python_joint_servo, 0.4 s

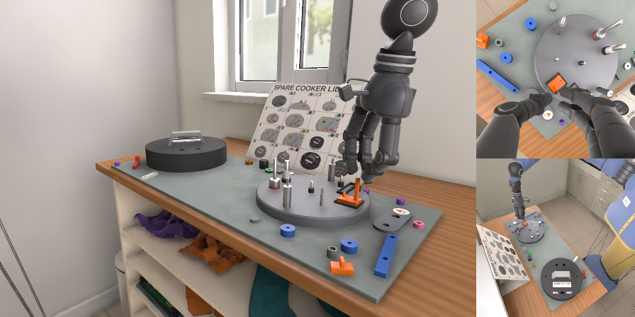R joints 110 47 -119 95 -68 19 70, 814 -335 107, 0 17 -99, 37 92 15, 10, tips 0 -17 177, 15 16 178, -15 15 178. Torso joints 716. Base. Camera 362 -701 278, 43 86 -27, 89 -45 -1
arm.servo_j([1.926, 0.817, -2.083, 1.656, -1.178, 0.329, 1.216])
arm.gripper.move(0.010)
arm.move_thumb(0.000, -0.017, 0.177)
arm.move_index(0.015, 0.016, 0.178)
arm.move_middle(-0.015, 0.015, 0.178)
torso.move(0.716)
base.move(0.000, 0.000, 0.000)

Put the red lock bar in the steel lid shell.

arm.servo_j([1.946, 0.809, -2.041, 1.755, -1.202, 0.310, 1.263])
arm.gripper.move(0.070)
arm.move_thumb(0.000, -0.051, 0.176)
arm.move_index(0.015, 0.049, 0.178)
arm.move_middle(-0.015, 0.050, 0.178)
